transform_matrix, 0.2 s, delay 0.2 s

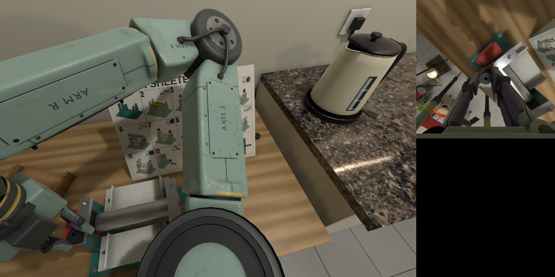R 287 249 982, 0 0 -100, 89 -45 0, 23. Base. Head 2 52. Camera 231 2 1341, 62 2 -79, 3 -100 0
matrix: 0.449 0.894 0.002 0.287 0.894 -0.449 0.000 0.249 0.001 0.002 -1.000 0.982; gripper: 0.023
base: 0.000 0.000 0.000
head: 0.027 0.907

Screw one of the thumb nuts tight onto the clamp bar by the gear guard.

matrix: 0.977 0.213 0.002 0.287 0.213 -0.977 -0.001 0.250 0.001 0.001 -1.000 0.982; gripper: 0.019
